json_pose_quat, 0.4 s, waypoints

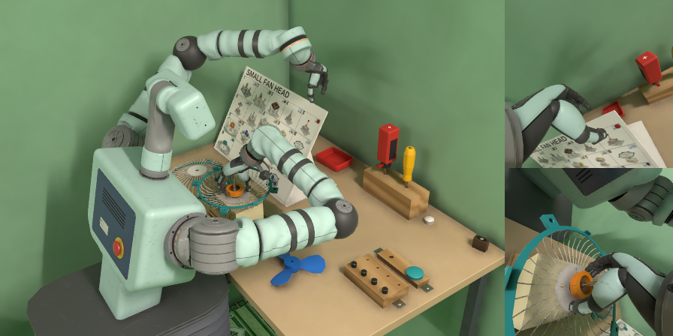R 358 94 104, 15 18 -97, -76 64 1, 56, tips 13 5 104, 20 74 105, 5 73 105. L 629 79 313, 0 0 -100, -94 -34 0, 28, tips 13 -11 104, 12 -68 105, 5 -37 62. Base. Camera -273 -1066 1006, 43 73 -54, 84 -54 -5
{"right": {"position": [0.358, 0.094, 0.104], "rotation": [0.105, -0.418, 0.901, 0.052], "gripper": 0.056, "thumb": [0.013, 0.005, 0.104], "index": [0.020, 0.074, 0.105], "middle": [0.005, 0.073, 0.105]}, "left": {"position": [0.629, 0.079, 0.313], "rotation": [0.000, 0.819, -0.574, 0.002], "gripper": 0.028, "thumb": [0.013, -0.011, 0.104], "index": [0.012, -0.068, 0.105], "middle": [0.005, -0.037, 0.062]}, "base": [0.000, 0.000, 0.000]}

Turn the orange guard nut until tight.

{"right": {"position": [0.365, 0.118, 0.104], "rotation": [0.008, -0.421, 0.907, 0.003], "index": [0.020, 0.073, 0.105], "middle": [0.005, 0.074, 0.105]}, "left": {"rotation": [0.000, 0.819, -0.574, 0.001], "gripper": 0.029, "thumb": [0.012, -0.011, 0.104]}}
